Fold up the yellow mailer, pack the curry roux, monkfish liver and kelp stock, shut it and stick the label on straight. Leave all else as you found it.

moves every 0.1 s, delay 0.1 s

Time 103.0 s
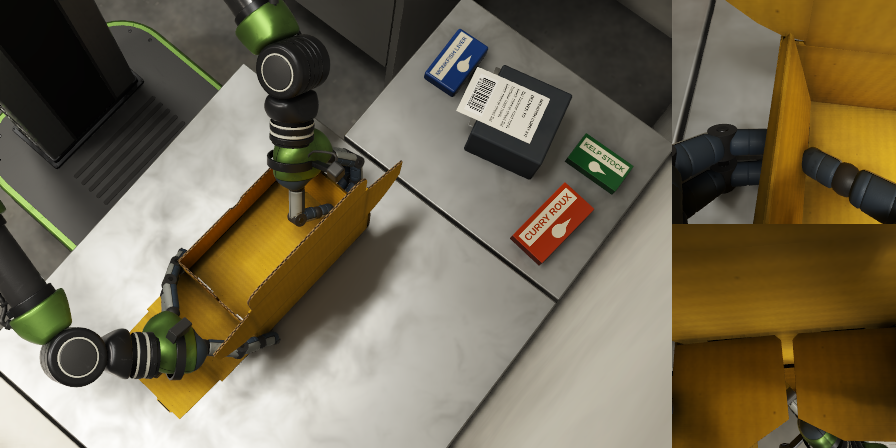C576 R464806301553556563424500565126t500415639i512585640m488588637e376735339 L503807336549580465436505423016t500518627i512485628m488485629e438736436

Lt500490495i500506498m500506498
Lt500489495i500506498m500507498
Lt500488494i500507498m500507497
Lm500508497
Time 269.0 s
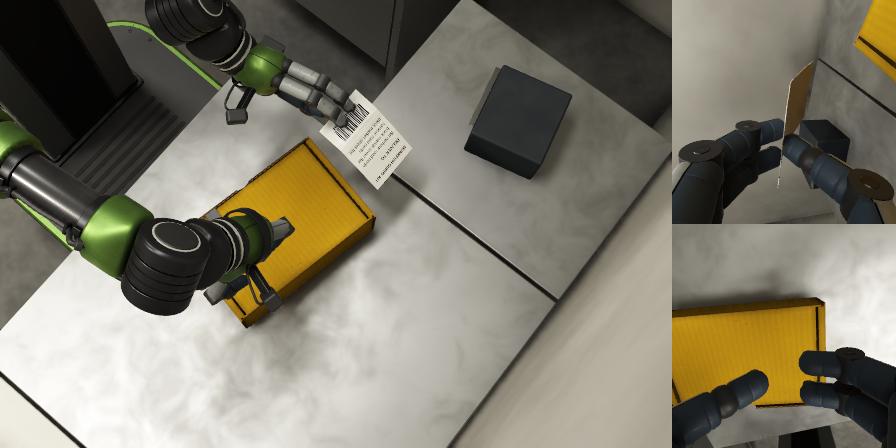C576 R474769305503600501423503436020t500481629i512518631m488517631e386711340 L498769353587520455484598513000t500506644i512493647m488493646e433713454

L455504461500510501500
L455504461500510501500
L455504462500510500500
L457503464500510500500
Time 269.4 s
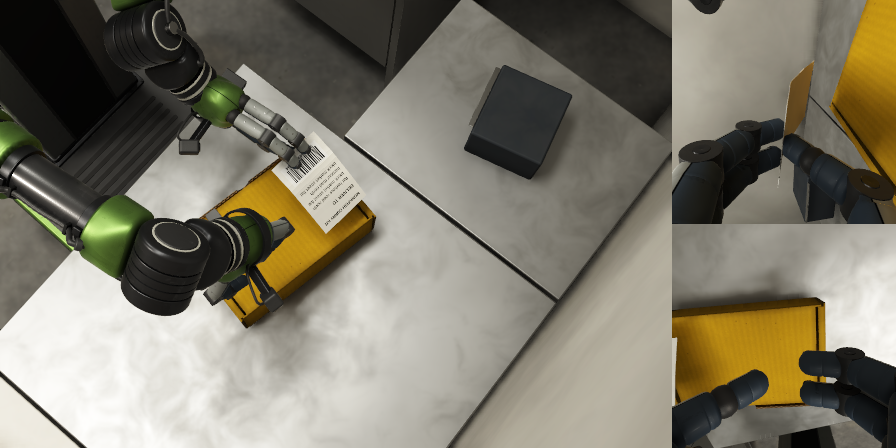C576 R474769305503600501423503436020t500481629i512518631m488517631e386711340 L484770339582520446485598515000t500506644i512493647m488493646e436714447

L469502474
hold
hold
L498500500
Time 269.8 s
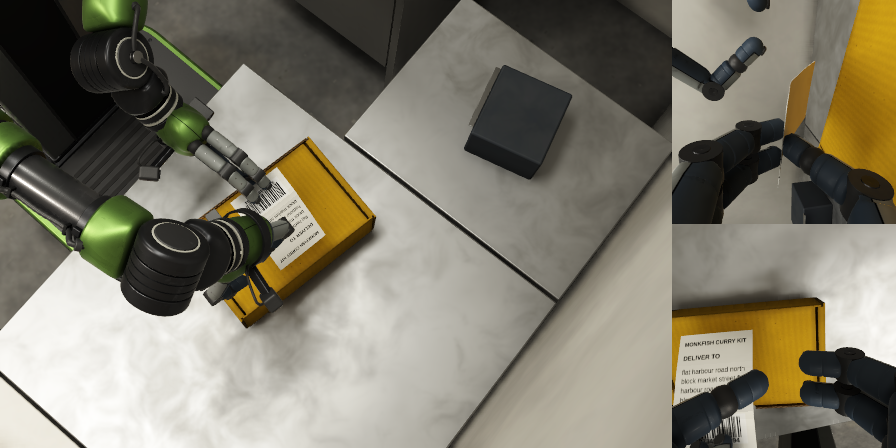C576 R474769305503600501423503436020t500481629i512518631m488517631e386711340 L475771331578520441487598516000t500506644i512493647m488493646e436715443

hold
hold
hold
R499500500 L500511501
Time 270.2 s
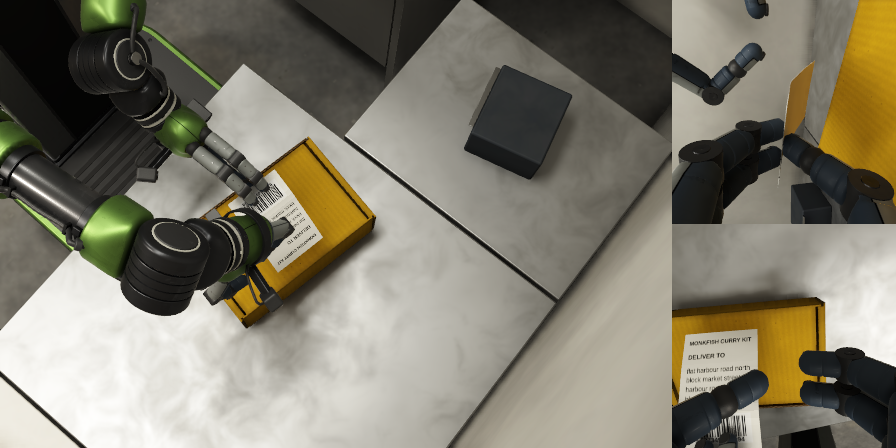C576 R474769305503600501423503436020t500481629i512518631m488517631e386711340 L474771330577521440486598516000t500506644i512493647m488493646e436715443

R499501500 L500522501
R499502500 L500527501
R499503501 L500524501
R499503501 L499519502505500504500
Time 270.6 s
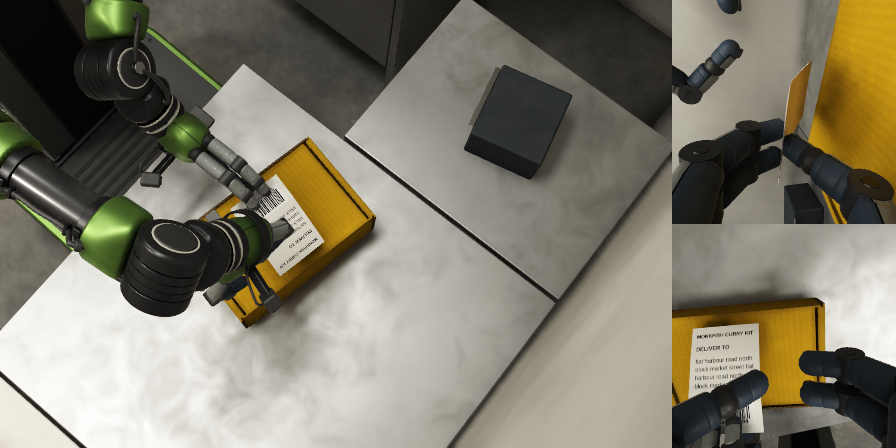C576 R474770305503600501423503436020t500481629i512518631m488517631e386711340 L474778330578520440487598516000t500506644i512493647m488493646e436715440

R499503501 L499515503510500508500
R499503501 L498511503514500511500
R500503501 L497509503515500512500
R501506502 L497508503516500513500
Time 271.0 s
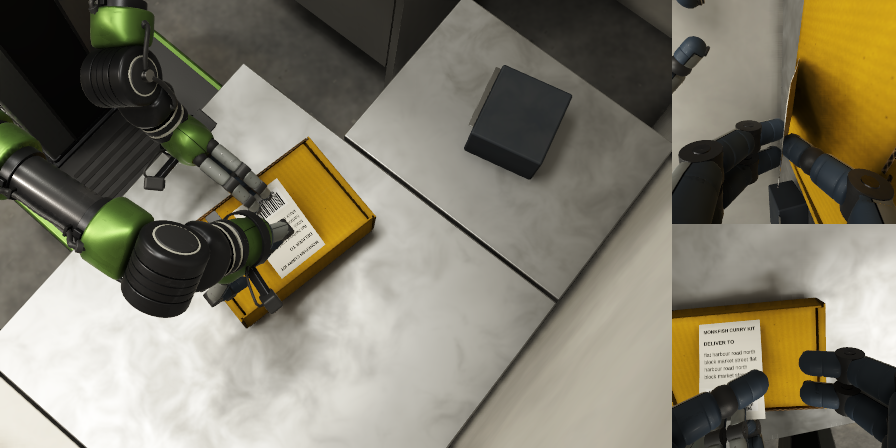C576 R474771305503600501423503436020t500481629i512518631m488517631e386711340 L474783331575536444477593528000t500506644i512493647m488493646e436715438

R502510503 L497508502516500513500
R505517506 L499507502516500513500
R508522508 L499506501516500513500
R510525510 L500505500516500513500
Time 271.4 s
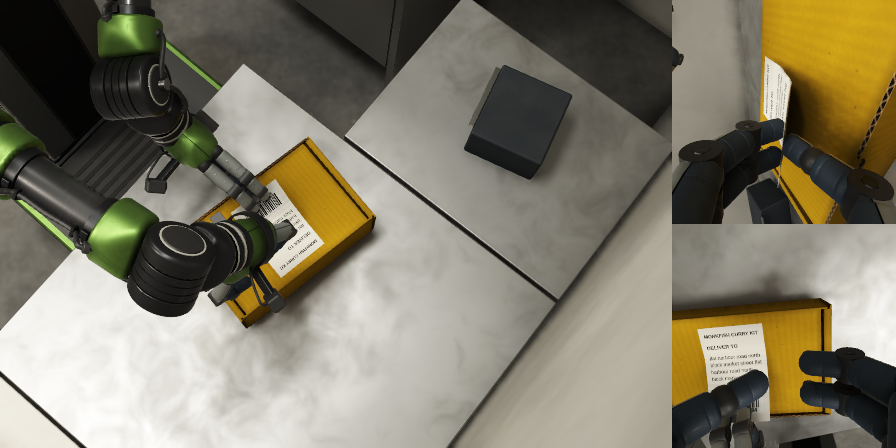C576 R476776306503600501423503436020t500481629i512518631m488517631e387711340 L473787332568556452464582544000t500506644i512493647m488493646e436715433

R510525510 L500504500515500512500
R507518507 L500502500510500509500
R504509504
L499500501
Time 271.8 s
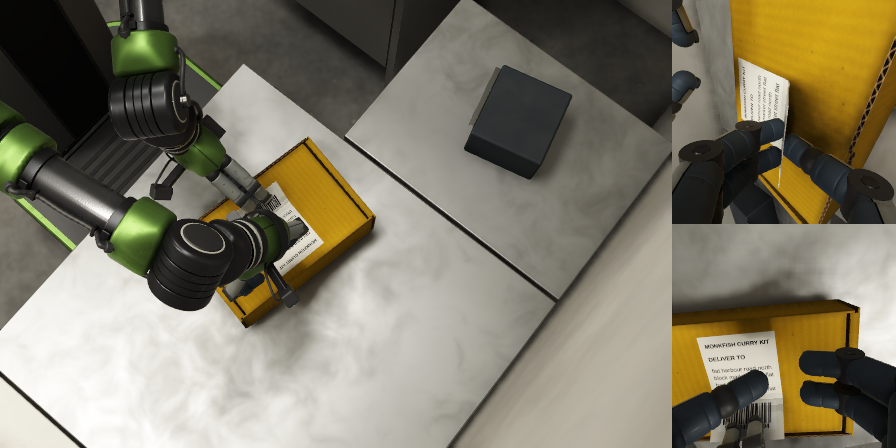C576 R479783308503600501423503436020t500481629i512518631m488517631e390710339 L474788332561569460455571554000t500506644i512493647m488493646e437714427

L499500501501500500500
L499499501
L499499501
hold
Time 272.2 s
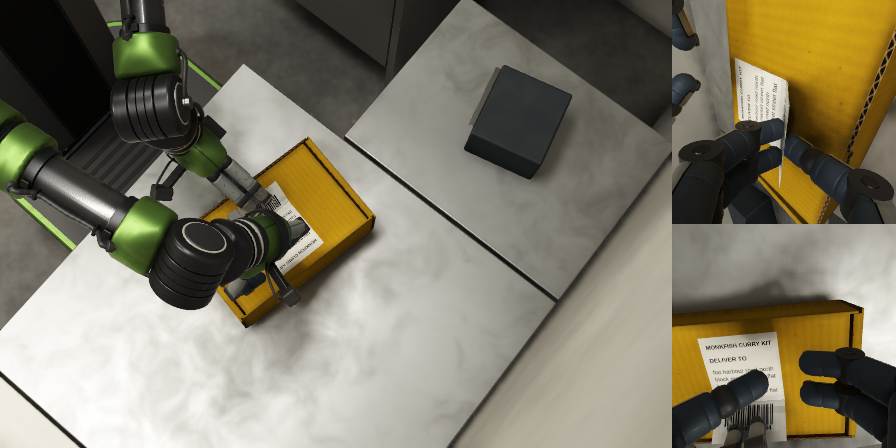C576 R479783309503600501423503436020t500481629i512518631m488517631e390710339 L473788332560569460455571554000t500506645i512493647m488493646e438714427

Lt500494498m500507497
hold
R500499501
hold
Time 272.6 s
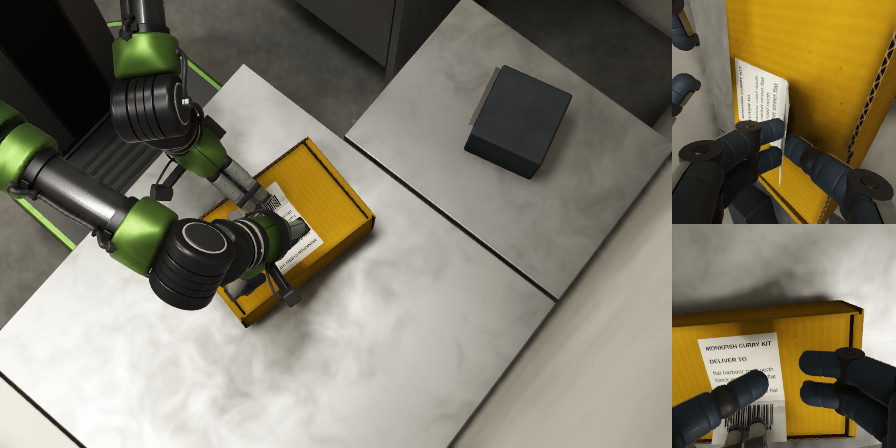C576 R479783308503600501423503436020t500481629i512518631m488517631e390710339 L473788332560569460455571554000t500506645i512493647m488493646e437714427

hold
R509507507500499500500
R517514512
R521520514
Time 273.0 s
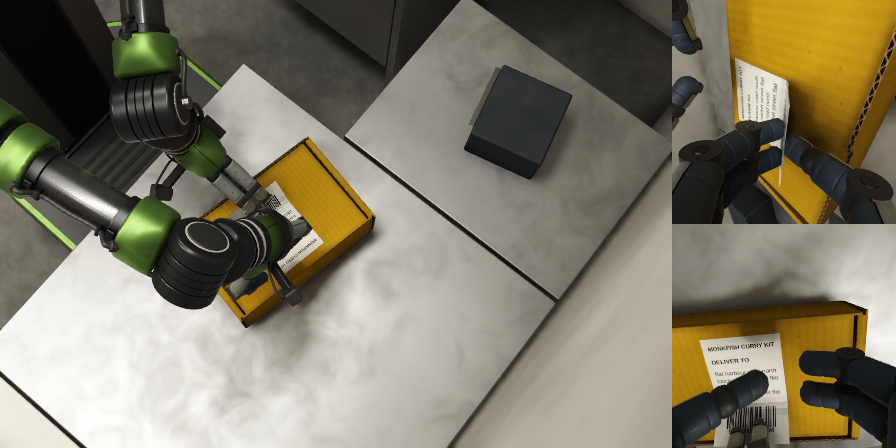C576 R481785310503600501423503436020t500481629i512518631m488517631e392709339 L473788332561569460455571554000t500506645i512493647m488493646e437714427

R518521512
R512520508
R507516505
R502515503
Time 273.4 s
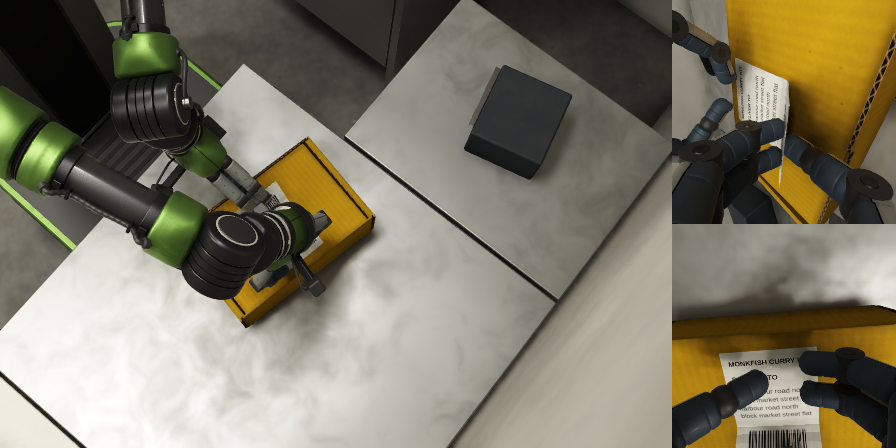C576 R486792313503600501423503436020t500481629i512518631m488517631e398707337 L473788332560569460455571554000t500506645i512493647m488493646e437714427

R500512502
R499509501
hold
hold
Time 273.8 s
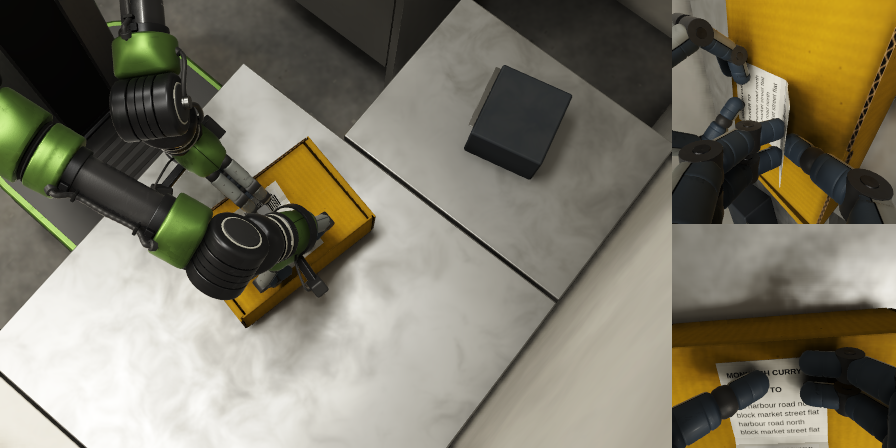C576 R486794313503600501424503436019t500482629i512518630m488518630e399707337 L473788332561569460455571554000t500506645i512493647m488493646e437714427

Rt500499501
Rm500501501
Ri500500501
R497504503t500499502
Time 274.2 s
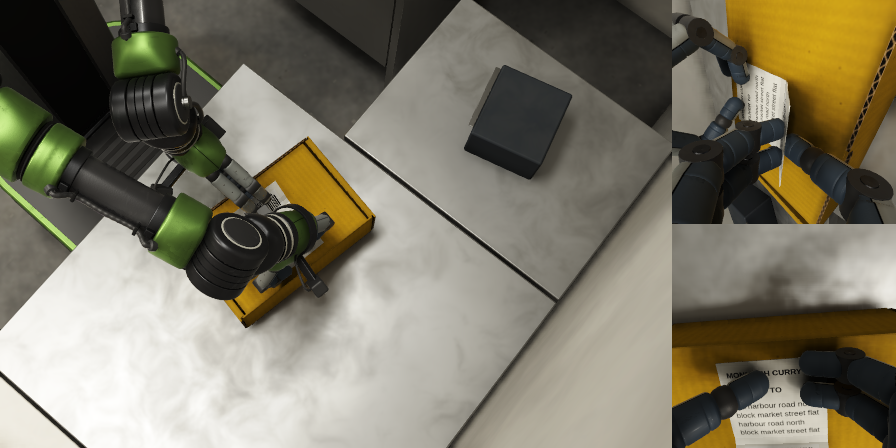C576 R487794313503600501424503436019t500482629i512518630m488518630e399706337 L473788332561569460455571554000t500506645i512493647m488493646e437714427

R495505506
R493506509t500498502
R490506511i500499501 Li500508496m500506498
R489506511
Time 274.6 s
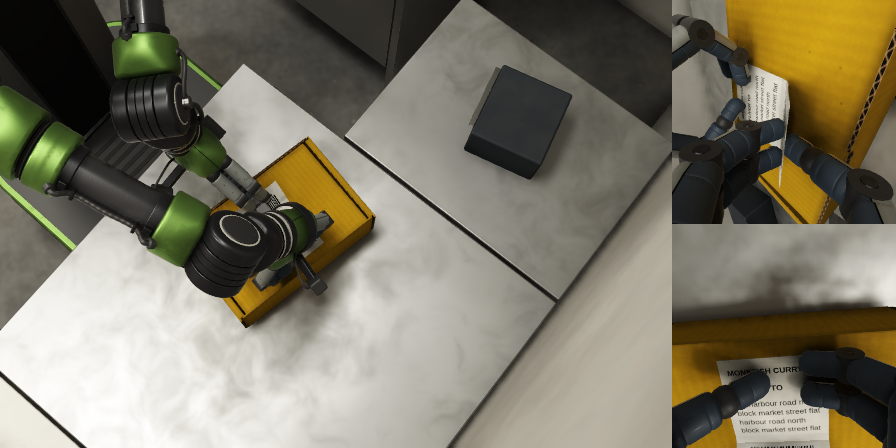C576 R486794314504600501423504436018t500482629i512518630m488518630e398707338 L473788332561569461455571554000t500506645i512493647m488493646e437714427

Ri500500501m500501502
Rt500497503i500501501
Rm500502502
Rt500496503i500502501
hold
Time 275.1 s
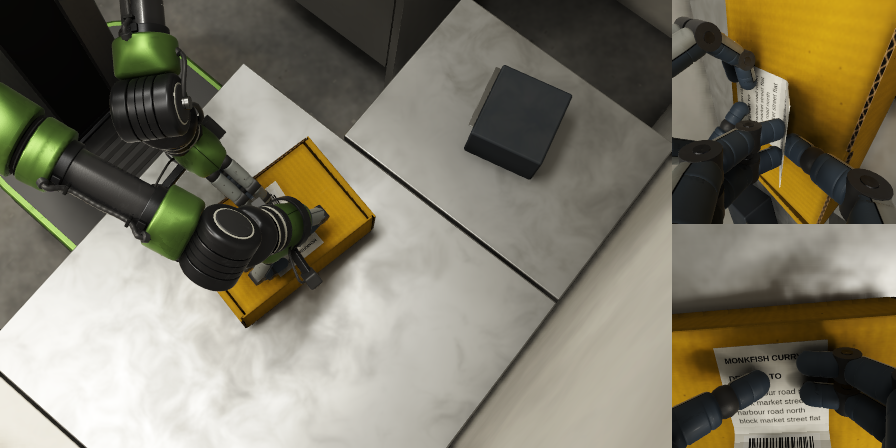C576 R485794316504600501423504436018t500482629i512517631m488517630e396708339 L473788332561569461455571554000t500507645i512493646m488493646e438714427

R495507504 Lt500495498i500506498m500504498
Ri500502501 L500499500t500498499i500502499m500501499
Rm500503502 L501498499t500501500i500499500m500499500
Rt500495503i500503501 L502497498t500502500i500498500m500498500
R495508504 L503497497t500504500i500497500m500497500
L503497497t500505500i500495500m500495500
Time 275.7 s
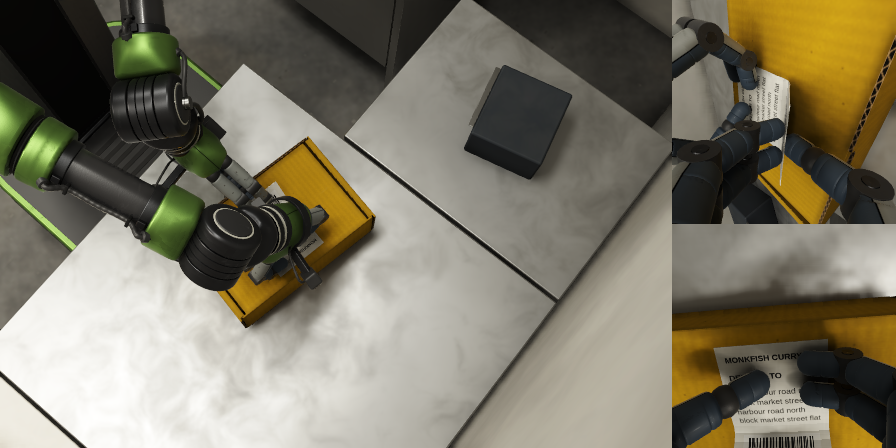C576 R485794316504600501423504436019t500482629i512518631m488518630e396708339 L474788331561569461455571554000t500508645i512492647m488492646e438714426

L503498497t500510500i500493500m500494500
Rt500494503 L503498497t500510501
L503498497t500510501m500496500
hold
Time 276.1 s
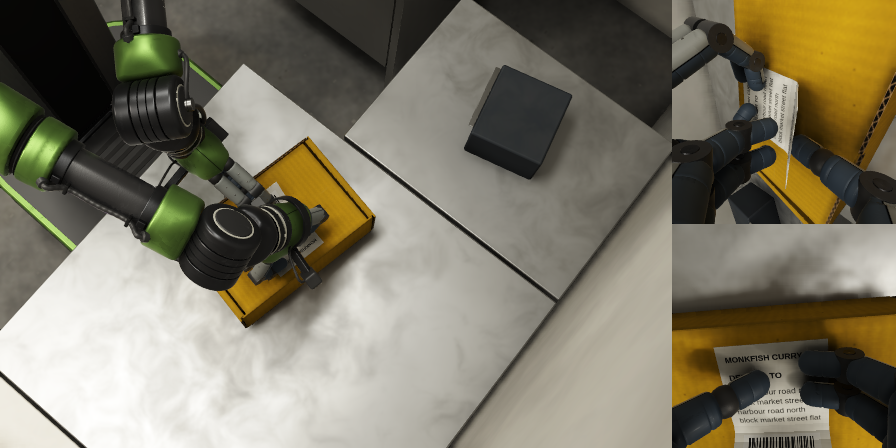C576 R485794316504600501423504436019t500482629i512518630m488518630e396708339 L474787331561569461455571554011t500514644i512486647m488487646e438714426

Rt500494504m500503503 Lt500506501
Rm500504503 L499500501
L497500504t500502502
L495500507
